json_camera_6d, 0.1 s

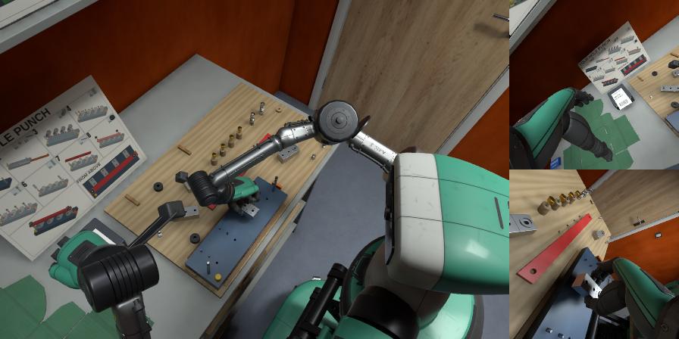R -27 101 1004, 21 68 70, 56 -67 49, 25, tips 15 27 124, 24 67 125, 6 67 125, -10 42 56, -22 41 51. L -238 160 584, -8 55 83, 83 50 -25, 96, tips 15 12 123, 21 -106 124, 4 -106 125, -13 -107 122, -28 -104 102. Base. Camera 1813, 8 -55 -83
{"right": {"position": [-0.027, 0.101, 1.004], "rotation": [-0.801, -0.285, 0.527, 0.559, -0.671, 0.487], "gripper": 0.025, "thumb": [0.015, 0.027, 0.124], "index": [0.024, 0.067, 0.125], "middle": [0.006, 0.067, 0.125], "ring": [-0.010, 0.042, 0.056], "little": [-0.022, 0.041, 0.051]}, "left": {"position": [-0.238, 0.160, 0.584], "rotation": [0.556, -0.664, 0.500, 0.827, 0.503, -0.252], "gripper": 0.096, "thumb": [0.015, 0.012, 0.123], "index": [0.021, -0.106, 0.124], "middle": [0.004, -0.106, 0.125], "ring": [-0.013, -0.107, 0.122], "little": [-0.028, -0.104, 0.102]}, "base": [0.000, 0.000, 0.000]}

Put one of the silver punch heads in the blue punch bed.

{"right": {"position": [-0.027, 0.105, 1.008], "rotation": [-0.807, -0.280, 0.519, 0.551, -0.672, 0.495], "gripper": 0.010, "thumb": [0.017, 0.049, 0.117], "index": [0.023, 0.056, 0.122], "middle": [0.005, 0.056, 0.121], "ring": [-0.011, 0.042, 0.056], "little": [-0.021, 0.041, 0.052]}, "left": {"position": [-0.238, 0.160, 0.584], "rotation": [0.556, -0.664, 0.500, 0.827, 0.503, -0.251], "gripper": 0.096, "thumb": [0.015, 0.012, 0.123], "index": [0.021, -0.106, 0.124], "middle": [0.004, -0.106, 0.125], "ring": [-0.013, -0.107, 0.122], "little": [-0.028, -0.104, 0.102]}, "base": [0.000, 0.000, 0.000]}
